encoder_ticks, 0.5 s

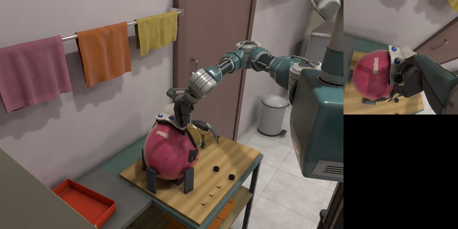R joints 82 66 -89 131 50 -105 118, 443 -267 1087, 1 1 -100, 55 -83 0, 32, tips 15 23 125, 24 70 125, 6 70 125, -10 40 66, -21 40 59. Torso joints 823. Base. Camera 308 642 1639, 17 -85 -50, -98 -19 0
2975,2801,1039,3538,2620,849,3388,32,15,23,125,24,70,125,6,70,125,-10,40,66,-21,40,59,823,0,0,2048

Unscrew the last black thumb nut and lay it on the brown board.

2981,2767,1038,3513,2656,789,3471,32,15,23,125,24,70,125,6,70,125,-10,41,66,-21,40,59,822,0,0,2048
